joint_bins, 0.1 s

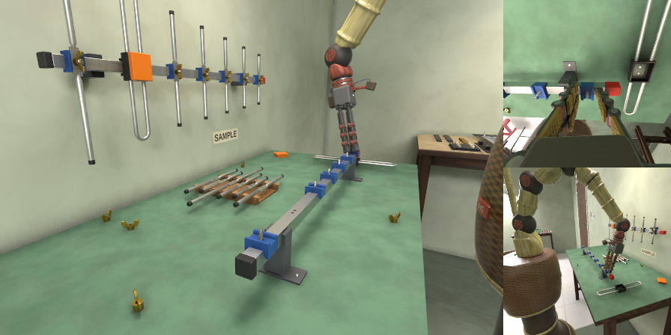R joints 27 22 38 85 0 50 -22, 480 -229 95, -23 12 -96, -11 -99 -10, 34. Torso joints 266. Base. Camera 428 668 246, 39 -88 -26, -92 -40 0

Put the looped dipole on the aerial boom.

128 127 127 129 128 130 128 103 128 128 128 128
